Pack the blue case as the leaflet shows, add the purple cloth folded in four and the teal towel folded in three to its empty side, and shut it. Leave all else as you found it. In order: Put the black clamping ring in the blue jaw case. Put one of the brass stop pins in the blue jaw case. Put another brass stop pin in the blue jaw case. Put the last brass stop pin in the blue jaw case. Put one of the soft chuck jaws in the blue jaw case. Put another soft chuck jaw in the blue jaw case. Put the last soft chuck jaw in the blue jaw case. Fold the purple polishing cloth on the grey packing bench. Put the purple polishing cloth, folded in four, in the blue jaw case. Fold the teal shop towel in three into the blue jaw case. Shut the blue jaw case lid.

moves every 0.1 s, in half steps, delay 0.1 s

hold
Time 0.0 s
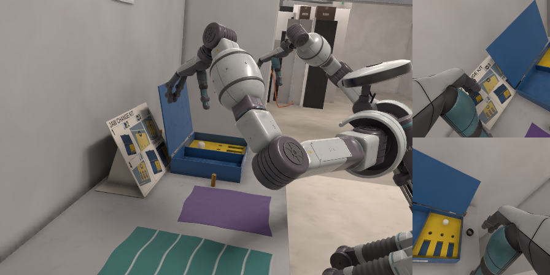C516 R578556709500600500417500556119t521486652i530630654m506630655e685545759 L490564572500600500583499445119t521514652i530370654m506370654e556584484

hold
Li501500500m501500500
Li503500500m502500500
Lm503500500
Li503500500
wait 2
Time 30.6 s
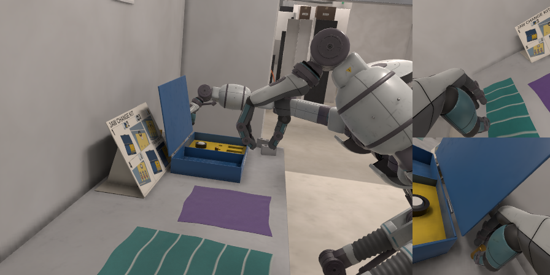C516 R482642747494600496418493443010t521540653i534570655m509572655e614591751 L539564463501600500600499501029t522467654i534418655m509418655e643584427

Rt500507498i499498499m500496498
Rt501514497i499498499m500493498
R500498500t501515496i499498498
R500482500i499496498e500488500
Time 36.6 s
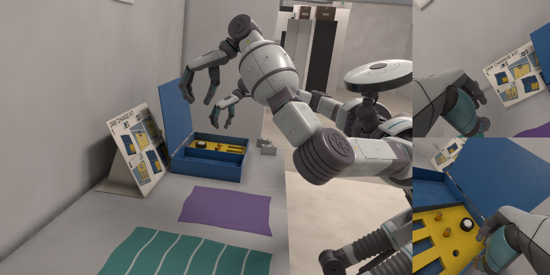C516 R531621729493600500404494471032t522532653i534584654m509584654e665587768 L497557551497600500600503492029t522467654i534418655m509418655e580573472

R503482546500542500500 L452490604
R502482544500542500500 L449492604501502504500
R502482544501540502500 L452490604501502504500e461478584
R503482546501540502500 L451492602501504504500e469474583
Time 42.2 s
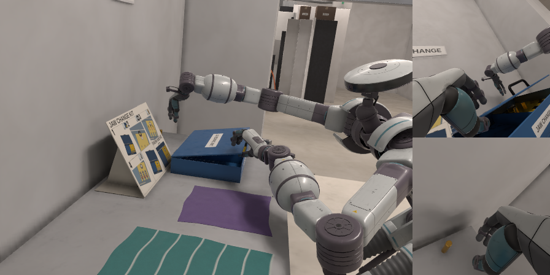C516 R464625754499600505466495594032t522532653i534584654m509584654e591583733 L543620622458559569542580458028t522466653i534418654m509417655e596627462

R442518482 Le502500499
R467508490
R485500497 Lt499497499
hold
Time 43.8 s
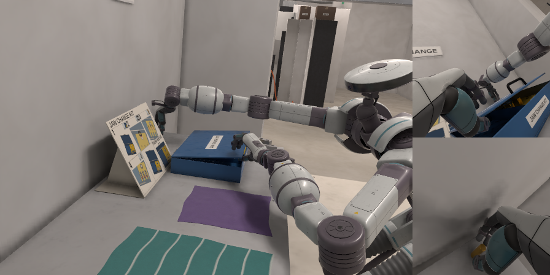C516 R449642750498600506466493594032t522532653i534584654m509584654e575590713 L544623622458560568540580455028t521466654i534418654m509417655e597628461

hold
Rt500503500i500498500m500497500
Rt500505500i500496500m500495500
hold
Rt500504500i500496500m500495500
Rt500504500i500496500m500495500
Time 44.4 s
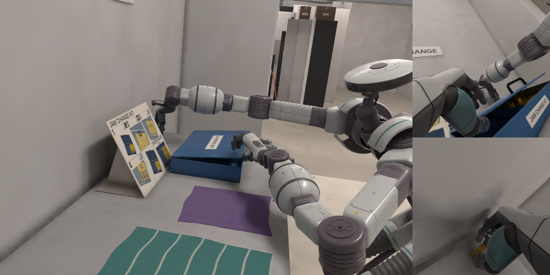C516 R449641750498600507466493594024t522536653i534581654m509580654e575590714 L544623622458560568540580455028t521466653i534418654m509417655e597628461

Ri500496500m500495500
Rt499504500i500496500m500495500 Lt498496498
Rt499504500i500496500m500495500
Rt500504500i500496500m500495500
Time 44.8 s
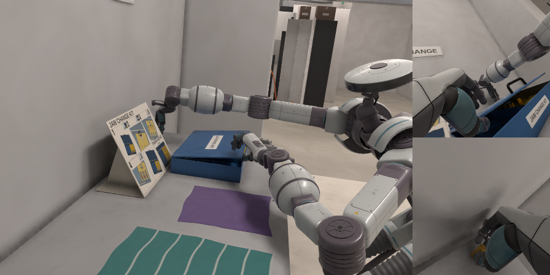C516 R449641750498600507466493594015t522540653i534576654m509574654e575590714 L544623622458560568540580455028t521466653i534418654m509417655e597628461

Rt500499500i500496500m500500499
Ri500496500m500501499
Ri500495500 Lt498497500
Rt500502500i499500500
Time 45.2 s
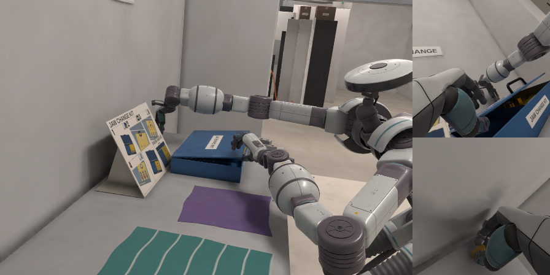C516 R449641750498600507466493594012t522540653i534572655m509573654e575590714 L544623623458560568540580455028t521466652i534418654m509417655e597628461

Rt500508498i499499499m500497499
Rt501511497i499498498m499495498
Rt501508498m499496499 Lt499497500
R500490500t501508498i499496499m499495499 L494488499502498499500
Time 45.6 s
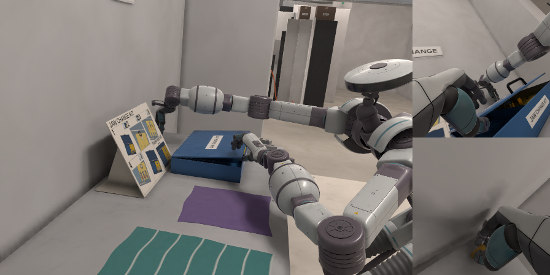C516 R449642750498600507466493594009t522542653i533571654m509573654e575590713 L544623622458560568540580455028t521466653i534418654m509417655e597628461

R500472500t501510497i499495499m500494498 L492470499506496495500e491488502
R516458510500498500500t500510497e519476528 L484448500509492493500
R542456528500492500500 L479428499511484489500
R570464547500486500500t500512497i499494498m500493497 L471412502509478485500t498495499
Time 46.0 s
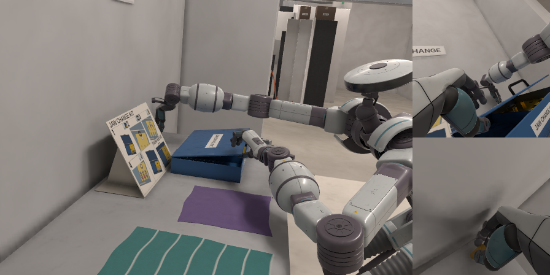C516 R449637750498600507465493594008t522543653i533570654m509572654e576588715 L543618622458558570544580460029t522467654i534418654m509417655e596626462

R584470559499482498500t500513496 L462400507504474479500e442432536
R590474559499482498500t501515495i499493497m499492496 L452396510499472476500e429402543
R590474559497482500500 L443398509492472473500e427386552
R588474558497480500500 L436404512487472474500t500495499e430384560
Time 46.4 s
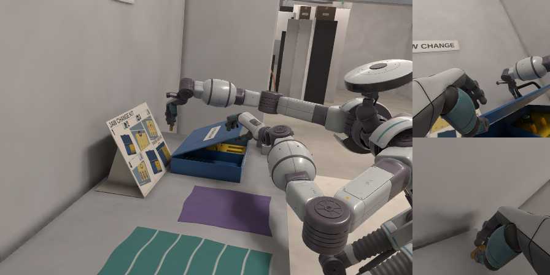C516 R465630760497600507456492589007t522543653i533569654m509572654e594586736 L536600623455561565560574472029t520467654i534418654m509417655e585615468

R590474559497480500500i499495498 L431408513486474476500t501495499e438384567
R590472559499480498500 L426412515484474477500e446382568
R591474561499482498500 L418418516483476475500
R586472557499482498500 L414422520480476478500
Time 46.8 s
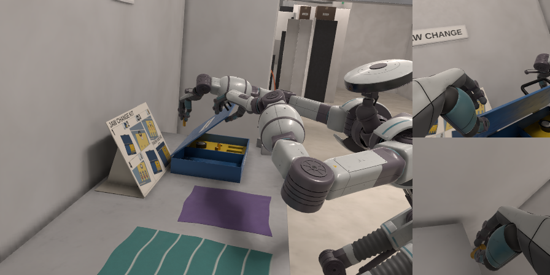C516 R482625772496600507444492583006t522544653i534569654m508572654e614586752 L522582625457574551577560478029t520467653i534418654m509417655e573592480

R582476553499484498500 L409432520477480477500e464402584
R566482542497486500500 L405440521476482479500t501495499e469408590
R548486531497490500500 L398448522477484480500e473414595
R529492508500492500500 L393460523475486481500e478426601
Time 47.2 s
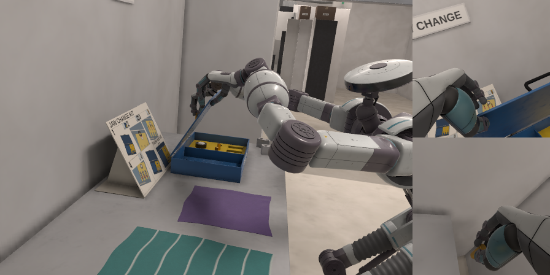C516 R499620782496600506435493576006t522544653i534569654m508572654e632586760 L504569628465587534589542482028t521466653i534418654m509417655e566572497

R521498481500494500500t500514495m500491496 L389472524474488483500t502497499e481432609
R524498453499492498500 L389480524472490484500t501498499
R533500428499488498500 L393490526473492485500t501500499
R540500412499484498500 L408498522477496487500
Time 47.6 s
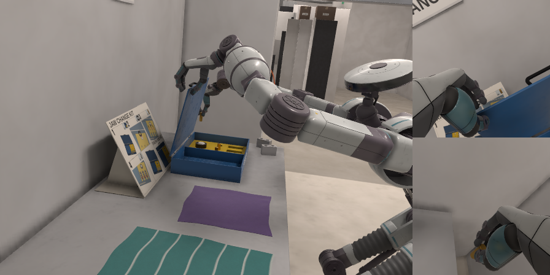C516 R504619779495600506431493572006t522544653i534569653m509572654e639586763 L483563632477596514595526483025t522463652i534418654m509417655e562558519

R544500404500484500500 L424504516485498491500t500501500
R548498399499484498500 L437506511492498493500t500502501
R548498396499482498500 L442510507497498492500t499503501
R547498397499482498500 L447510506499500493500
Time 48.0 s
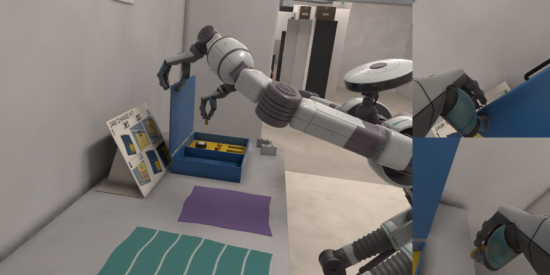C516 R513619761495600506424492564006t522544652i534569653m509572654e647586765 L468562635486599503597514482026t522464652i534418654m509417655e561554539

R545500399499482498500 L455510507498500494500e504496553
R548498399499482498500t499514496e522494506 L468508505498500497500e504496538
R548500399499482498500e518492504 L484506502e504496515
R547498397499482498500
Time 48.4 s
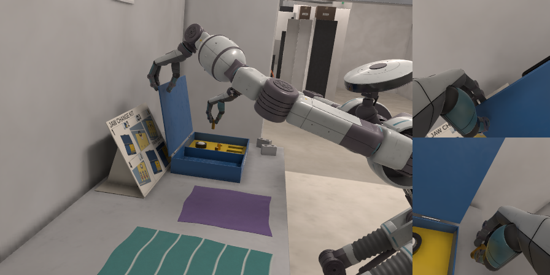C516 R522619740494600505416492554006t522544653i534569653m509572654e653587766 L459564637492600501598508482028t521466653i534417654m509417655e561553551

R547506397499482498500
R537522418499486498500 L500500500
R523550449499492498500
R510564477
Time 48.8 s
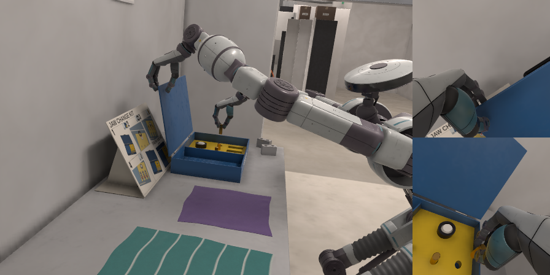C516 R531620721493600505411492544006t521544653i534569653m509572654e656586767 L459564636492600501598508482028t521466653i534417654m509417655e561553551

R502556493
R500534500
hold
hold
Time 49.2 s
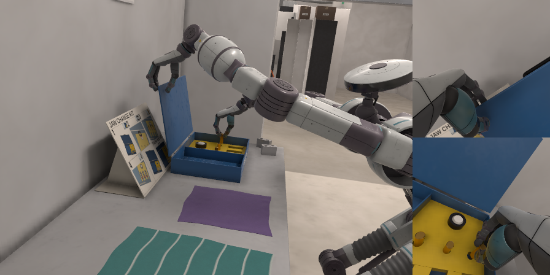C516 R532631718494600504410493543006t521544653i534569653m509572654e656588767 L459564637491600501598509482028t521466653i534417654m509417655e561553551

hold
R500500500
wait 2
R494506499499500498500
R492516499500500497500i499496499
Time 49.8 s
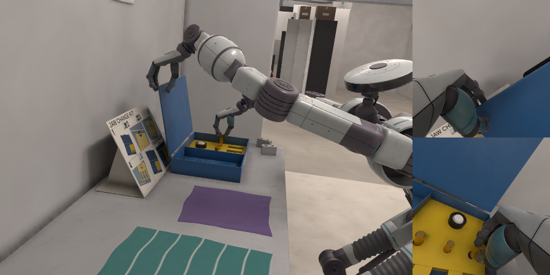C516 R532632718494600504410493543006t521544653i534569653m509572654e657588767 L459564637491600501598509482028t521466653i534417654m509417655e561553551

R492524499
R496526498
R500526500
R500526500
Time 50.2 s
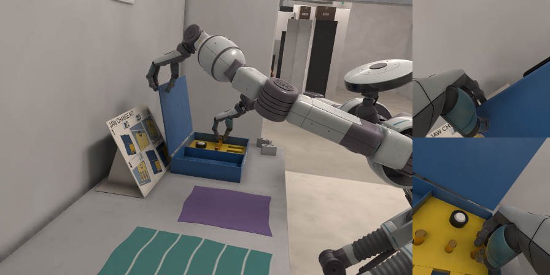C516 R531636718496600504410494543006t521544653i534569654m509572654e655588767 L459564637491600501598509482028t521466653i534417654m509417655e561553551

R500518500
hold
hold
hold
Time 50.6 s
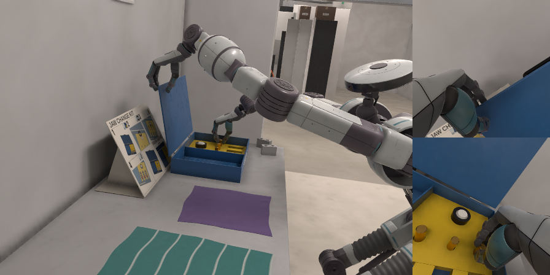C516 R531639718495600504410494543006t521544653i534569654m509572654e655589767 L459564637491600501598509482028t521466653i534417654m509417655e561553551

Rt499507498i499498499m500495498
Rt500501500i500500501m500499500
Rt500499500i500501500m500501500
Ri500501500
Rt500499499i500501499m500501499
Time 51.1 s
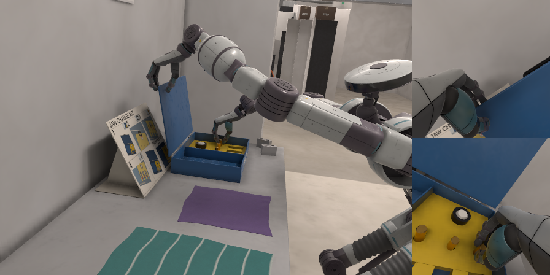C516 R531639718495600504410494543009t521542653i534570655m509573654e655589767 L459564637491600501598509482028t521466653i534417654m509417655e561553551

Ri500502500m500501500
R500500500t500496500i500506500m500505500
Rt500491500i500512500m500510500
Rt500488500i500513500m500513500
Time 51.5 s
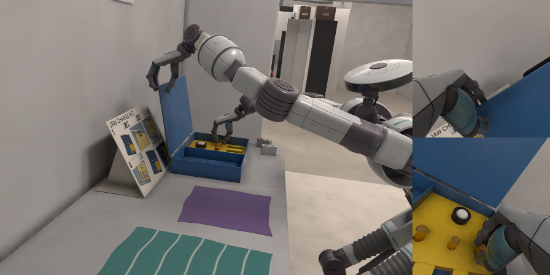C516 R531639718495600504410494543013t521540653i534572654m509575654e655589767 L459564637491600501598509482028t521466653i534417654m509417655e561553551

Rt500488500i500513500m500512500
Ri500509501
hold
hold
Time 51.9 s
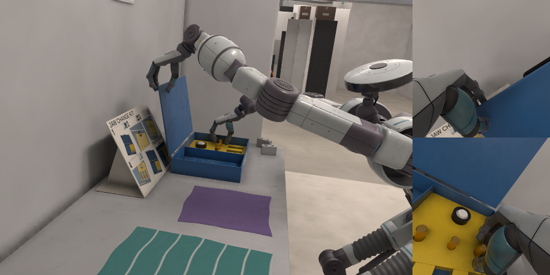C516 R531639718495600504410494543041t521527653i534588654m509589654e655589767 L459564637491600501598509482028t521466653i534417654m509417655e561553551

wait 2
R500498500
R500488500
R500468500
R492448516
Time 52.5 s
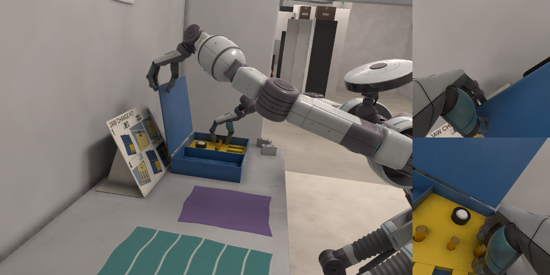C516 R531639718495600504410494543044t521526653i534590655m509590654e655589767 L459564637491600501598509482028t521466653i534417654m509417655e561553551

R479434542
R463432567499500498500 L509498498501500502500
R456434580e490486500 L528496496502500506500
R452438588e486486498 L549494492502500509500
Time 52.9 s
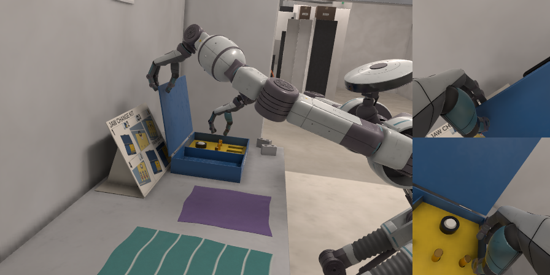C516 R527627725496600504410495543044t521526653i534590655m509590654e654588766 L459564637491600501598509482028t521466653i534417654m509417655e561553550

R452442591498498501500e485488497 L566494487501500512500
R450456595e479494496 L577494485506502513500i500501500
R447468600 L584496485513502513500
R445488602 L594502480521504514500
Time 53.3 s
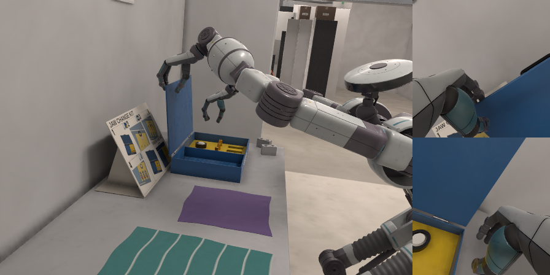C516 R517616743497600502409496542044t521526653i534590655m509590654e651585766 L471563635482598503597518483029t521466653i534417654m509417655e561554534

R443504603 L604510474527506515500e510542383
R445516599500500500500 L610518472528508516500e516548381
R450520595 L610528472528510516500e518556390
R458520579 L608536476526514517500e522568396
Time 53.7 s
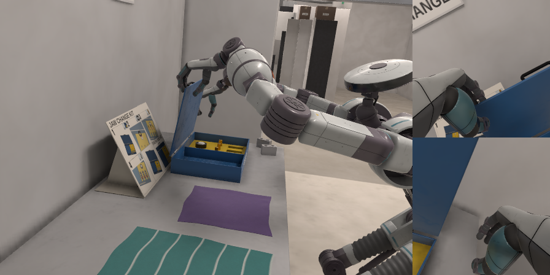C516 R506615764497600502409497542044t521526653i534590655m509590654e644585764 L490564631470593520593533484028t521466653i534418654m509417655e563562511

R470520559501502502500 L601552477524516517500e524578405
R474510525 L595556479523518520500e528586412
R477508490 L592566478522520521500t500498500e533592416
R468508456 L588572479519522521500
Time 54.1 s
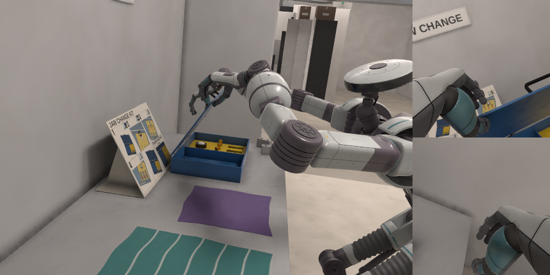C516 R500618776497600501409497542044t521526653i534590655m509590654e637585762 L511572627460583539585549482030t521468653i534418654m509417655e568576491

R455508433 L579580481517524522500
R444514419 L573586483516526523500t501496500e551614429
R438514411 L567592485516526523500e558616434
R438514409e439494471 L560596489511526524500t501495500e563616438
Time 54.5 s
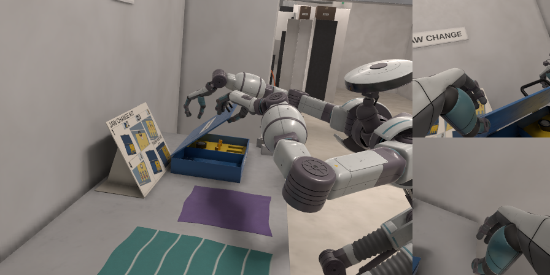C516 R491620765497600501409497542044t521526653i534590655m509590654e630586759 L528587624455570555572565476031t521469654i534418654m509417655e576597476

R440512407 L553600489510528525500t501495499e570614447
R438510409 L542592492504526525500e567594455
R438512409 L532582495499524518500t501495499e554566465
R438512409 L520572500494522515500e540540474
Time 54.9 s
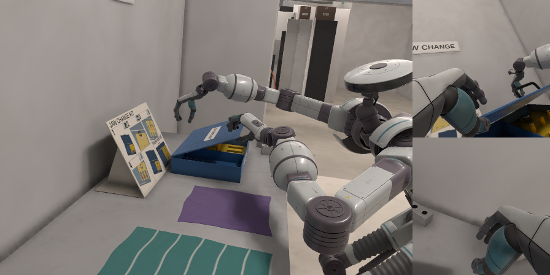C516 R479623746497600501409497542044t521526653i534590655m509590654e617585753 L540605622454559567555578469029t521467654i534418654m509417655e589619465

R440512410 L514570502491520512500t500495499e531524481
R440512410 L511564501490516510500
R438512409 L507552499491510507500
R441514412 L503534500494506505500
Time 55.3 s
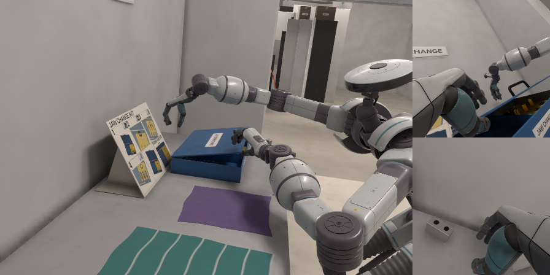C516 R466625728497600501409497542044t521526653i534590655m509590654e603585744 L544619622458558570543580459029t521467654i534418654m509417655e596626461

R445512416 L498514501497502502500t500495499
R455510433e447498452
R467506452e466494466
R482502474
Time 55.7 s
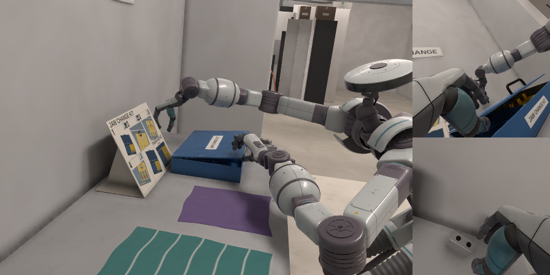C516 R455628711497600501409497542044t521526653i534590655m509590654e590586733 L545624622458559569540580455028t522466653i534418654m509417655e597627461

hold
hold
Lt499496499
R500500500
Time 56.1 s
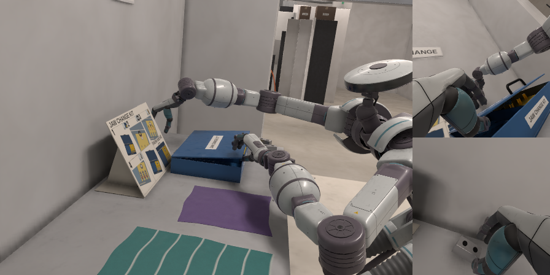C516 R453628708497600501409496542044t521526653i534590655m509590654e588585730 L545623622458559569540580455028t522466653i534418654m509417655e597627461

R496502498
R483512495
R471526492
R467544490 Lt498496499
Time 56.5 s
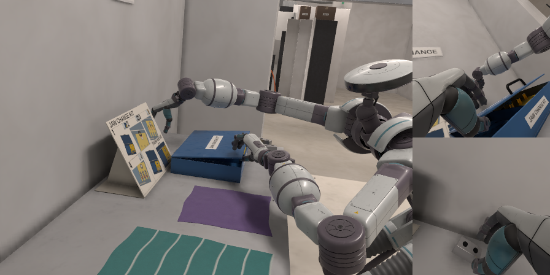C516 R452628708497600501409496542044t521526653i534590655m509590654e587586730 L545623622458559569540580455028t522466653i534418654m509417655e597627461

R472554494
R485552497
R496540501
R500524500 Lt499497499
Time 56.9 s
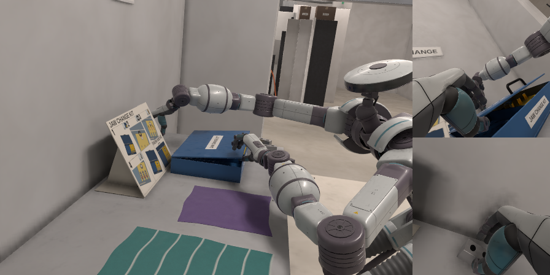C516 R446638706497600501409497542044t521526653i534590655m509590654e583590725 L544624622458559569540580455028t521466653i534418654m509417655e597627461

hold
hold
hold
hold
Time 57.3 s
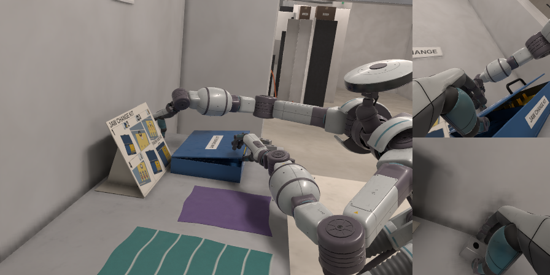C516 R446641706497600501409496542044t521526653i534590655m509590654e583591725 L544623623458559569540580455028t521466653i534418654m509417655e597627461

Rt500503501i500496500m500497501
Rt500505501i500494500m500496501
Rt500505500m500495500 Lt500497500
Rt500506500i500494500m500494500
Rt500505500i500494500m500494500
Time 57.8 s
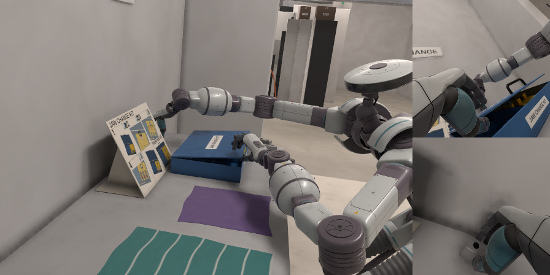C516 R446641706497600501409496542034t521530653i534584655m509586655e583591725 L544623623458559569540580455028t521466653i534418654m509417655e597627461

Rt500501500i500494500m500495500 L500500500
Rt500499500i500499500m500494500
Rt501507499i499496499m500497499
Rt502520495i498491497m500493497
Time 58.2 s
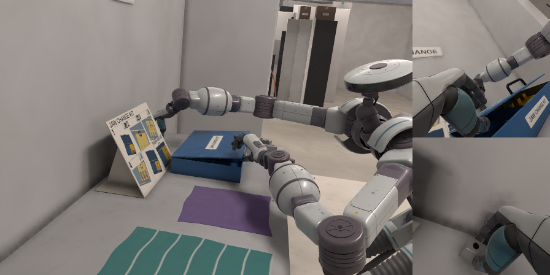C516 R446641706497600501409496542030t521530654i534581655m509580655e583591725 L544624622458559569540580455028t521467653i534418654m509417655e597627461

Rt503531491i498486496m500489495
R501490502t503532489i498484495m499487494
R501472502t503532489i498483495m499486494e501482502
R511452511500494500500 L497488500500498497500
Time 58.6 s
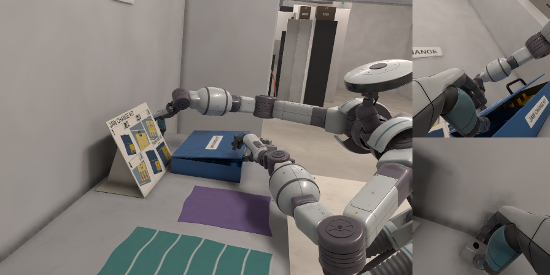C516 R446641707497600501409497542026t521534653i534580655m509580655e583591725 L544624623458559569540580455028t521467653i534418654m509417655e597627461

R531436529500484500500 L492470499503496495500
R551430549500472500500 L486448498508492491500
R561430561500466500500 L479430499511484489500e477476513
R563432565500462500500 L471414502509478485500e459458522
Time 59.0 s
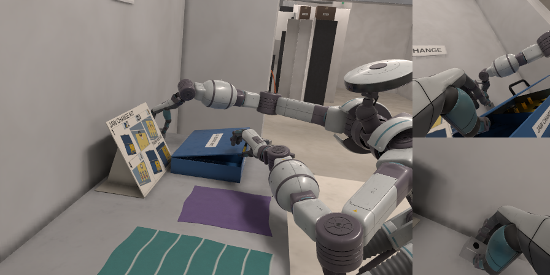C516 R453629713497600502405496530026t521534653i534580655m509580655e589587731 L543617622458558570545580460029t522467653i534418654m509417655e595626461

R565436566500462500500 L462402504505474481500t498496499e443434532
R566444565498462501500 L454398506499472476500e432408543
R569454568497462500500 L446398509493472475500t498495499e430388550
R571466571499462498500 L439402513490472475500e433380557
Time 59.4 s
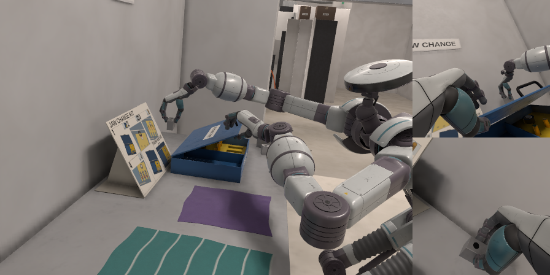C516 R466617726496600501400496504026t521534653i534580655m509580655e603585744 L534598623455563564563573472029t521467653i534418654m509417655e586614467

R572480573499462498500 L433406515487474474500
R572494573500462500500 L426410515485474474500
R575510576500462500500 L421416516481476476500t500495499
R574516574499462498500e556508530 L415424518480478478500e461390579
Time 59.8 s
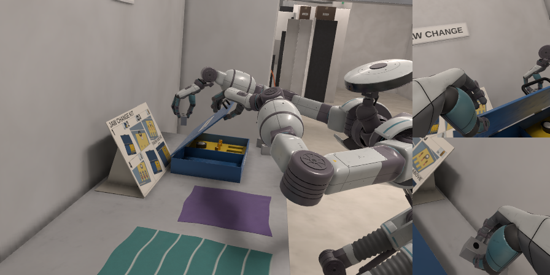C516 R481614740496600501402496478026t521534653i534580655m509580655e615586752 L520580625458576550579558479028t520466653i534418654m509417655e573591480

R570518570497466500500e548506526 L411430519478480479500t501495499
R557512557497472500500e536506517 L404438520476482479500
R541510542499480498500e523504510 L398448522474484480500
R521506524500488497500 L393458523475486481500t501497499
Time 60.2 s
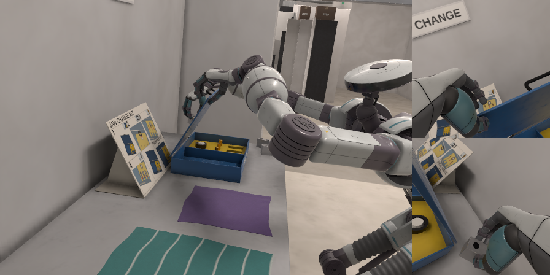C516 R494618753496600499410496458026t521534653i534580655m509580655e626588758 L502568629466589532590541482027t520465653i534418654m509417655e566570496

R507502509 L389472524474486483500
R501498502500498500500 L389480524474490483500t501499499
L393490526473494485500t501499500
R510496497500496500500 L406498520477496487500t501500500e492464610
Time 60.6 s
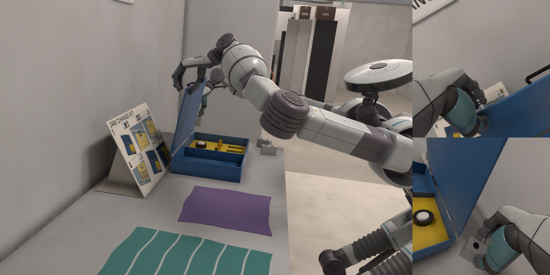C516 R495619755497600499411496454026t521534653i534580655m509580655e627588758 L481562632478597512596524483025t521463652i534418654m509417655e562558519

R527490489500492500500t505531490 L424502516484496490500t501501501e499474590
R552482479500484500500 L439504510491498492500t500502501
R576476471500476500500 L445506508497500492500t500502501
R592474461500468500500 L449506507498500494500t499502500
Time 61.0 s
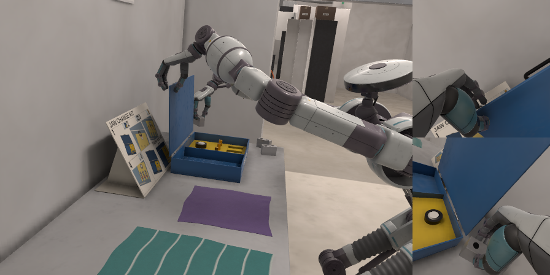C516 R502617752497600499415497447026t521534653i534580655m509580655e631588760 L466563636488599502598513482027t522465653i534418654m509417655e561552539

R599478455499464498500 L455508507499498496500
R596486445499462498500 L468508505499500498500
R589496432499462498500 L483504501500500500500
R578508418499462498500 L495502497
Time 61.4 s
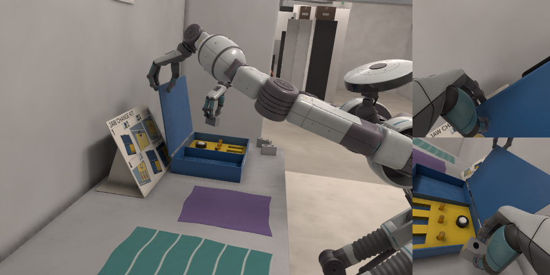C516 R521614743497600499430497428026t521534653i534580655m509580655e644588764 L459564637492600501598508482028t521466653i534418654m509417655e561552550

R566520410499462498500e532496508
R556530406498464497500
R550534405498464497500
R549536403499464498500
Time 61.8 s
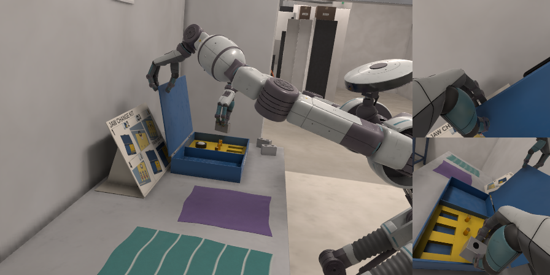C516 R534618725498600498450497413026t521534653i534580655m509580655e652588766 L459564636491600502598509482028t521466653i534418654m509417655e561552550

R549534403499464498500 L500500500
R549534403499466498500
R545532409499468498500
R536530429497474500500
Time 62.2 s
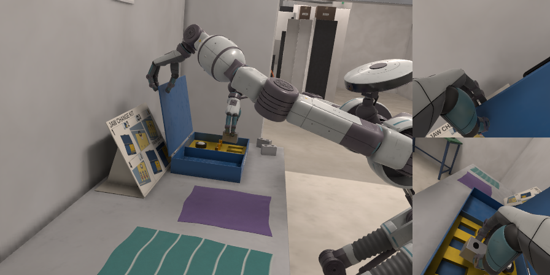C516 R544625706498600498473498404026t521534653i534580655m509580655e652589766 L459564637491600502598509482028t521466653i534418654m509417655e561553550

R519528457497484500500
R508524481
hold
hold
